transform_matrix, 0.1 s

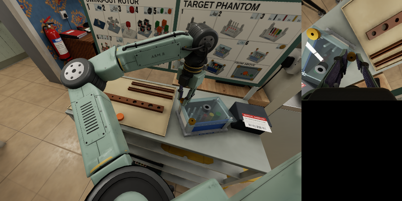R 500 -303 978, 0 0 -100, 95 31 0, 24. Base. Head -23 47. Camera 229 -31 1347, 63 -27 -73, -39 -92 0
matrix: -0.312 0.950 0.001 0.500 0.950 0.312 -0.002 -0.303 -0.003 0.000 -1.000 0.978; gripper: 0.024
base: 0.000 0.000 0.000
head: -0.401 0.821

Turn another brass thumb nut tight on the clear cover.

matrix: -0.118 0.993 0.001 0.500 0.993 0.118 -0.003 -0.303 -0.003 0.000 -1.000 0.977; gripper: 0.015
